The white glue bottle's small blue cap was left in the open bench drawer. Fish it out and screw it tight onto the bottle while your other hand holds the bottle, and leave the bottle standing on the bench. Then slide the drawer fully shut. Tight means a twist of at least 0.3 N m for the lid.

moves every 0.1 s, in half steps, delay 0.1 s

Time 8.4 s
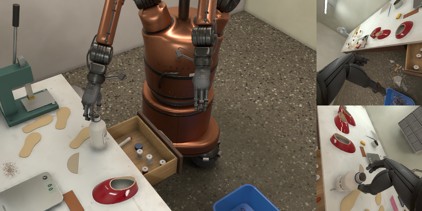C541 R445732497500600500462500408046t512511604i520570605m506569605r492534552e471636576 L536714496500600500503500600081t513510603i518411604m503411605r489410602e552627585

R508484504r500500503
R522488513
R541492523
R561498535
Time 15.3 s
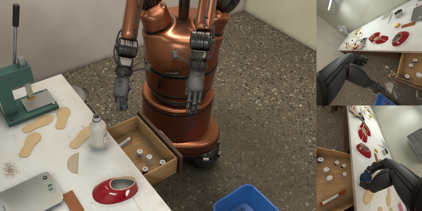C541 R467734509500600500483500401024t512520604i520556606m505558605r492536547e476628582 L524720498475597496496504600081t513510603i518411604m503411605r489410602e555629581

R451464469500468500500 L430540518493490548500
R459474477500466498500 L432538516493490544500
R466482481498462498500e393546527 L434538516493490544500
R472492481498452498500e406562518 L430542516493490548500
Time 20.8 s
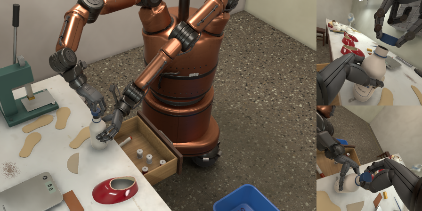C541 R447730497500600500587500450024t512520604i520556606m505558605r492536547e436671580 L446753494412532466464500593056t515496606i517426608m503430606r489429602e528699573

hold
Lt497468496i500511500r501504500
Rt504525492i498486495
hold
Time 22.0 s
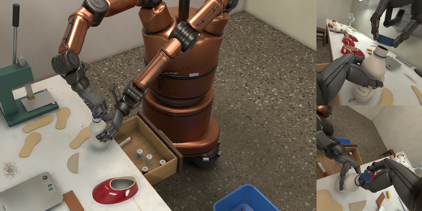C541 R448731495494599508586510450024t513519604i520555605m505558605r492536547e442673574 L446753494412532466464500593054t514496606i517428608m503430605r489428602e528699573

R502508498
R500506500
R500506500
R496504502498500498500
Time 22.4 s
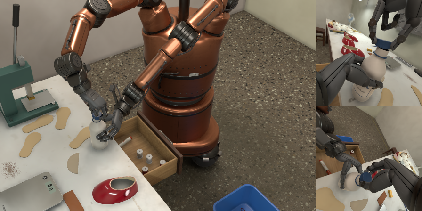C541 R448733495491599509586512451024t513519604i520555605m505558605r492536547e442673574 L446753494412532466463500593056t512497606i517426608m503430605r489428602e528698573

R494504504496500494500
R494504504494500490500
R496504502494500488500t502526491i498486495m500488495
R496506500496500490500t502529490i497484495m500486495
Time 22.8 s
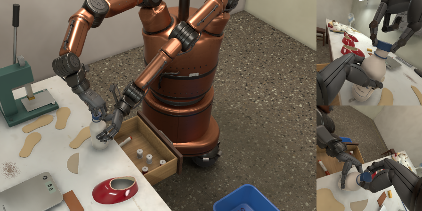C541 R447734496497600506587506450024t513520604i520555605m505558605r492536547e439674576 L446753494412532465463500593056t512497606i517427608m503430605r489428602e528699573

R498508500496500492500t503531488i497483494m500485494
Rt503533486i497482493m500484493
R498508500500500498500t503533487
hold
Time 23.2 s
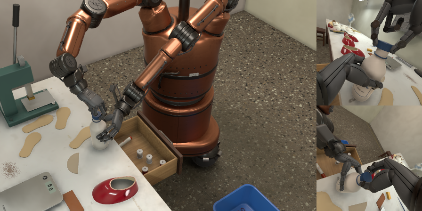C541 R447734496501600503587501450024t513520604i519556605m505558605r492536547e438675576 L446753494412532465463500593056t512497606i517427608m503430605r489428602e528699573

hold
R500506500
R500502500
R498496500
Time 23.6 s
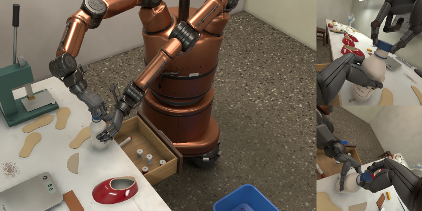C541 R447734496502600504587500450024t513520604i519555605m506557605r492536547e438675576 L446753494412532465463500593056t512497606i517427608m503430605r489428602e528699573

R498492500
R500486500
R502482500
R502486500
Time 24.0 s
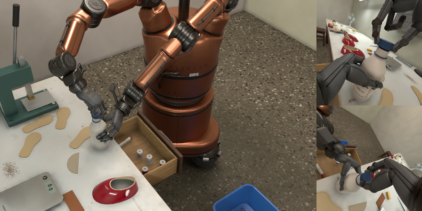C541 R447732496502600504587501450024t512519604i519555605m506557605r492536547e438674577 L446753494412532465463500593056t512497606i517427608m503430605r489428602e528698573

R500492498
hold
R500500500 Lt499468497m501518496
hold
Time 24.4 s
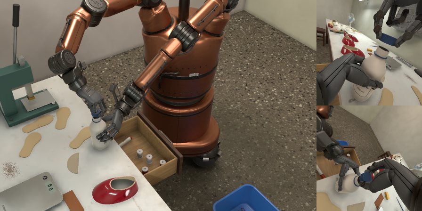C541 R447730495502600504587500450024t512519604i519555605m506557605r492536547e439674576 L446753494412532465463500593056t512497606i517427608m503430605r489428602e528698573

hold
hold
R502502500504500504500
R502504500506500508500
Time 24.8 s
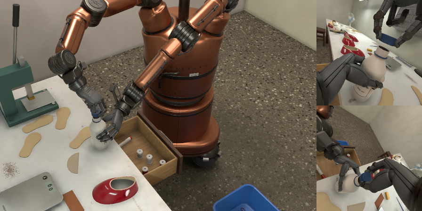C541 R447730496501600504587501450024t512519604i519555605m506557605r492536547e439673576 L446753494412532465463500593056t512497606i517427608m504430606r489428602e528698573

R504508500508500510500
R504510500508500512500
R502512498
R500508498
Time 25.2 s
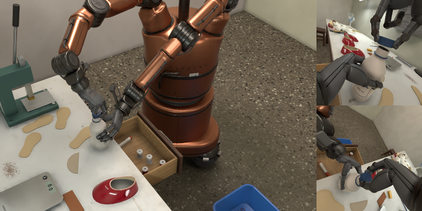C541 R448732496494599510586510450024t512519604i519555605m506557605r492536547e442673574 L446753494412532465463500593056t512497606i517427608m504430606r489428602e528698573

R500508500
R498506502t503533486i499483493m499485494
R496504502498500498500
R494502502496500494500
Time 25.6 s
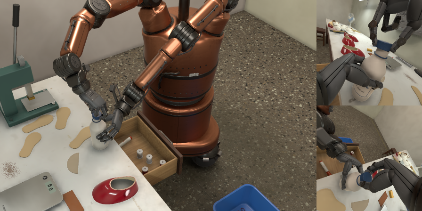C541 R448734496494599510586510450024t512520604i520555605m505558605r492536547e441674574 L446753494412532465463500593056t512497606i517427608m504430606r489428602e528698573

R494504502494500490500
R496504502494500488500
R498504502494500490500t503526491i497488496m500487495r500501499 Lt500469497m501517496
R500504500496500492500t503524493i497489497m500488496
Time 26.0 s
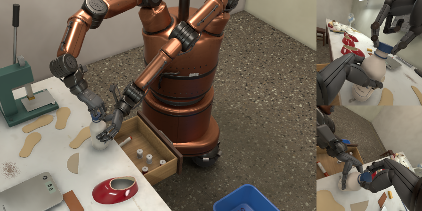C541 R447734496501600505587502450023t511520604i521554605m505558605r492536547e438676576 L446753494412532465463500593056t512497606i517427608m504430606r489428602e528698573

hold
Rt503524492i498488496
hold
hold
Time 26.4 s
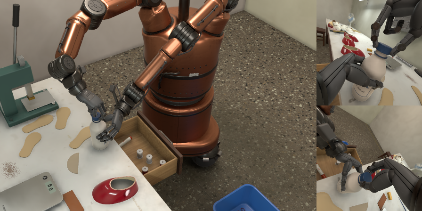C541 R447735496503600504587499450024t511520604i520555605m506558605r492537546e438676576 L446753494412532465463500593056t513497606i518426608m504430606r490428602e528698573

R500504500
R500506500500504500500
R500504500500518500500
R498502502500536500500t504525492i498487496
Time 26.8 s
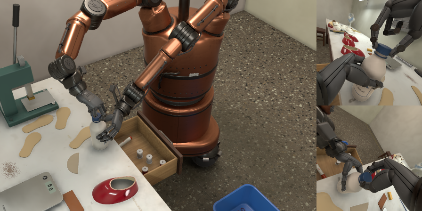C541 R447736496504600504585499448024t511520604i520555605m506558605r492537546e437675578 L446753494412532465463500593056t513496606i518426608m504430606r490428602e528699573

R496502502500560500500
R498502502500580500500t505527490i498486495m499487495
R500504502500586498500t505530488i498484494m499485494
R502504502500584498500t505533486i497483493m499483493
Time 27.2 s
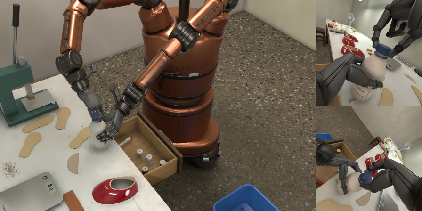C541 R447736496505600502551499414024t512520604i520555605m505558605r492537546e433660587 L446753494412532466464500593056t513497606i518427608m504430606r490428602e528699573

R502504500500576500500
R500504500500568500500t505532487
R498504500502564500500e597438464
R500506500502562500500
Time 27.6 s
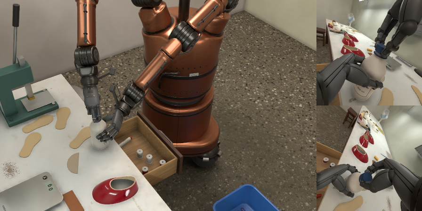C541 R447736496505600498498498400024t513521604i519556605m505558605r492537546e449643582 L446753495412532466464500593056t512497606i518427608m505430606r490428602e528699573

R500506500502558500500
R500506502502560500500
R500506502502570500500
R502506500502578502500t502532487
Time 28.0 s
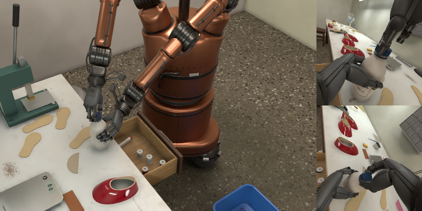C541 R447736496505600496453499412024t514521604i519556605m505558605r492537546e477638573 L446753495412532466464500593056t512497606i518427608m505430606r490428602e528698573

R502506500504582502500e643546461
R502506500504586502500
R504506500502588502500 Lt502469498i499508500m499516497
R506506500502588500500e557576473
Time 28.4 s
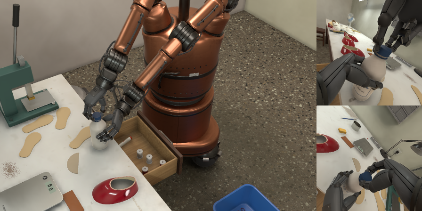C541 R446736496502600494410499456024t514520604i518556605m505558605r492537546e503650566 L446753495412532466464500593056t512497606i518427608m505431606r490428602e528699573

R504506500502588500500
R502506502502584500500
R504506502502568500500t501532487
R504506502504550500500
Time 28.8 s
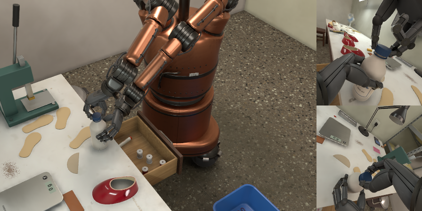C541 R446736496497600494402499517024t514520604i518556605m505558605r492537546e503665560 L446753495412532466464500593055t512497606i517429608m504431606r490428602e528699573

R504506502504526498500
R504506502502508498500
hold
hold
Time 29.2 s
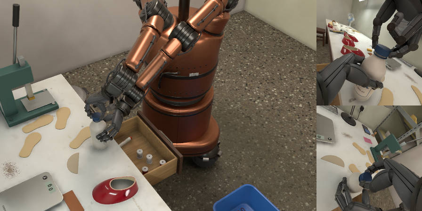C541 R446736496497600495406499534024t514520604i518556605m505558605r492537546e500669559 L446753495412532466464500593055t512497606i517429608m504431606r490428602e528699573

Rt499517495i500491497m500492497
Rt500501500i500499500m500499500
Rt500498500i500502500m500502500
R506504502502496500500t500497500i499505500m500504500
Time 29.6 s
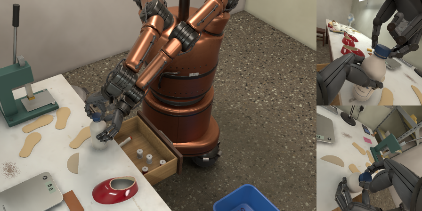C541 R446736496497600495406499534027t514518605i519557605m505558605r492537546e500669559 L446753495412532465464500593055t512497606i517428608m504431606r490428602e528699573

R506504500t500491499i499511500m500511500r500499502
R504504500502494498500t499491499i500512500m500509500r500498505
R504502500502484498500t499495500i501506500r500498506
R504500500502468500500r500498505
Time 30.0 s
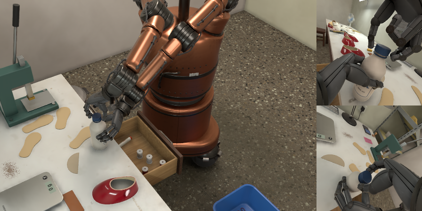C541 R446737496497600496405499531046t513510604i518568605m505568605r492535550e502668560 L446753494412532465463500593055t514497606i517428608m503430606r490428602e528699573

R504498498502442502500t499501500i501499500r500499504
R502498498502418502500t500501500r500500503
R500498502502406500500t500501500
R498500502504402500500
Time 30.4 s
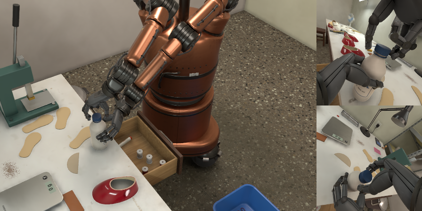C541 R447737496499600497402498482046t513510604i520568605m505568605r492534555e505654564 L446753494412532465463500593055t514497606i517428608m503430606r490428602e528699573

R498500500504400502500
R498500500502402500500
R498498500502410500500
R498498498500420500500 Lt499470497m501517496
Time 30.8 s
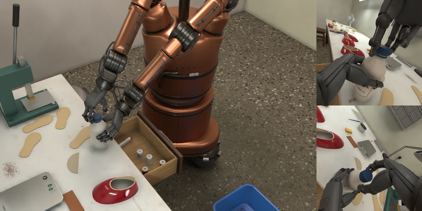C541 R447737497500600500439500421045t513510604i520568605m505568605r492534555e482640571 L446753494412532465463500593055t514497606i517428608m503430606r490428602e528699573

R498498498500426500500
R496496498500432500500e355516547
R494496498500434500500e369534547
R494498498500432500500e383552543
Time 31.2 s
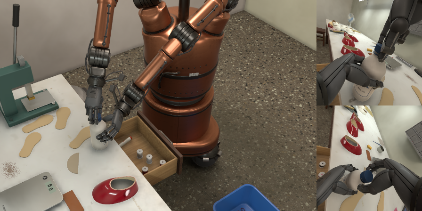C541 R447737496499600501490501401045t513510604i520568605m505568605r492534555e453642580 L446753494412532465463500593055t514496606i517428608m504430606r490428602e528699573

R496498500500426498500
R496498500500420498500
R494498498500414498500
R498500496500412498500
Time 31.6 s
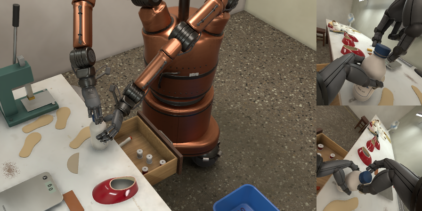C541 R446736496499600501546501411045t513510604i520568605m505568605r492534555e434660585 L446753494412533465463500593055t514496606i517428608m504430606r490428602e528699573

R502502498498428498500
R504502500498452498500 Lt498470497
R504500500500474500500
R502500500
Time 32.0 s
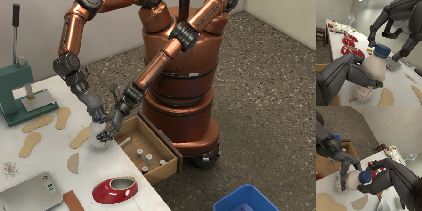C541 R446737495501600500581499441045t513510604i520568605m505568605r492534555e435672580 L446753494412533465463500593055t513496606i517428608m504430606r490428602e528699573

hold
hold
R498500500t500504500i500496500m500497500
R496500500500502500500t500505500i500495500m500495500
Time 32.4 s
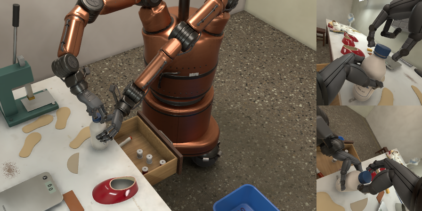C541 R446737496500600500582500442045t513510604i520568605m505568605r492534555e435672580 L446753494412532465463500593055t513496606i517428608m504430606r490428602e528699573

Rt500505500i500495500m500495500
R498498502500502500500t500504500i500495500m500495500
Rt500504500i500495500m500495500
R500500500500502500500i501500500m500495500
